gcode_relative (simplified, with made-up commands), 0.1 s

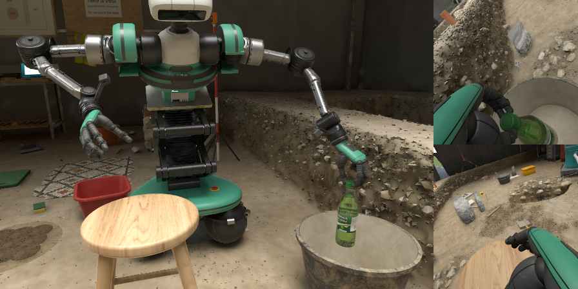R 545 -235 620, 40 67 -62, 86 -52 0, 96, tips 15 -11 123, 21 102 125, 4 104 125, -13 105 122, -28 103 103. L 549 513 423, -1 0 -100, -90 -44 1, 22, tips 15 -29 124, 25 -66 125, 6 -67 125, -10 -43 56, -22 -42 51. Camera 1375 -143 795, -95 22 -23, 23 97 -3

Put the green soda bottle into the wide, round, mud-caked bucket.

T2 G91 G1 X-0.1 Y-0.4 Z-20.0 A0.0 B0.0 C0.0 S7.5
